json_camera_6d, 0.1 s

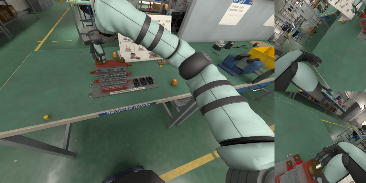R -159 -134 389, -10 64 76, -70 -59 41, 16, tips 5 23 103, 22 53 105, 3 50 104. L -453 -60 95, -9 64 76, 8 76 -64, 72, tips 12 3 105, 21 -82 105, 5 -82 105. Base. Camera 396, 9 -65 -76
{"right": {"position": [-0.159, -0.134, 0.389], "rotation": [-0.711, 0.488, -0.507, -0.697, -0.589, 0.410], "gripper": 0.016, "thumb": [0.005, 0.023, 0.103], "index": [0.022, 0.053, 0.105], "middle": [0.003, 0.050, 0.104]}, "left": {"position": [-0.453, -0.060, 0.095], "rotation": [0.992, -0.007, 0.123, 0.085, 0.765, -0.639], "gripper": 0.072, "thumb": [0.012, 0.003, 0.105], "index": [0.021, -0.082, 0.105], "middle": [0.005, -0.082, 0.105]}, "base": [0.000, 0.000, 0.000]}

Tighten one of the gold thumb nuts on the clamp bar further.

{"right": {"position": [-0.161, -0.134, 0.388], "rotation": [-0.858, 0.332, -0.392, -0.504, -0.689, 0.520], "gripper": 0.000, "thumb": [0.019, 0.054, 0.089], "index": [0.017, 0.037, 0.099], "middle": [0.004, 0.037, 0.097]}, "left": {"position": [-0.454, -0.060, 0.095], "rotation": [0.992, -0.007, 0.123, 0.085, 0.765, -0.639], "gripper": 0.072, "thumb": [0.012, 0.003, 0.104], "index": [0.020, -0.083, 0.105], "middle": [0.005, -0.082, 0.105]}, "base": [0.000, 0.000, 0.000]}
